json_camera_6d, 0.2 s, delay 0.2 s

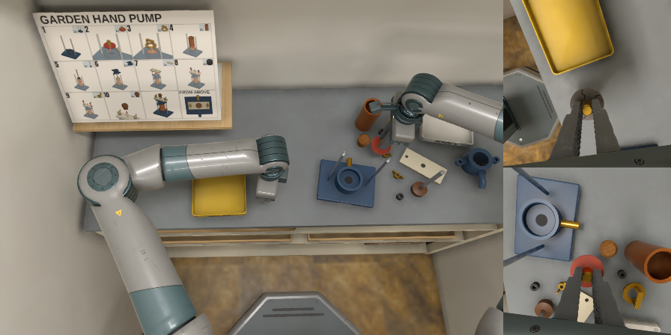R 378 -75 1089, 0 35 94, 16 -93 34, 17. L 44 62 1063, 1 35 94, 16 -93 34, 17. Base. Camera 1916, 0 -35 -94
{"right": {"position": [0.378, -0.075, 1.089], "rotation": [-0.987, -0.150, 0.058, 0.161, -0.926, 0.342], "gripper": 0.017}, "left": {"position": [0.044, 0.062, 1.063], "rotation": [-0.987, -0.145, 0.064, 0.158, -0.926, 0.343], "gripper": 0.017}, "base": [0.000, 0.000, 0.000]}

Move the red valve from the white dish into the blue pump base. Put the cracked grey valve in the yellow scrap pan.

{"right": {"position": [0.292, -0.015, 1.061], "rotation": [-0.987, -0.152, 0.055, 0.161, -0.924, 0.347], "gripper": 0.007}, "left": {"position": [-0.072, 0.067, 1.089], "rotation": [-0.988, -0.145, 0.059, 0.156, -0.926, 0.345], "gripper": 0.007}, "base": [0.000, 0.000, 0.000]}
